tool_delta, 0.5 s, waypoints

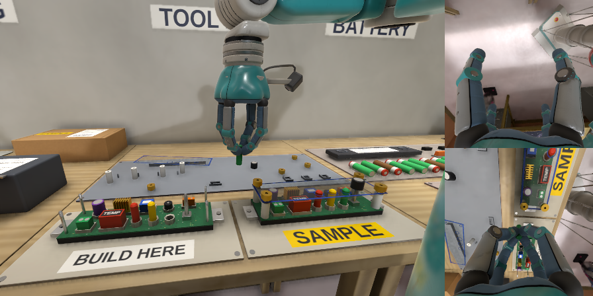R 30 92 302, 0 100 1, -56 1 -83, 4, tips 0 -8 121, 8 0 122, 0 9 121, -9 0 121. L -446 -91 -215, 0 100 0, 70 0 72, 126, tips 0 73 123, 73 0 123, 0 -73 123, -73 0 123. Base. Head -46 17. Camera 1057, 0 29 96, 100 0 0

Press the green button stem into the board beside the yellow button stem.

R450603508500500498496t500518487i473500479m500474481r526500480 L500500500 B500500500
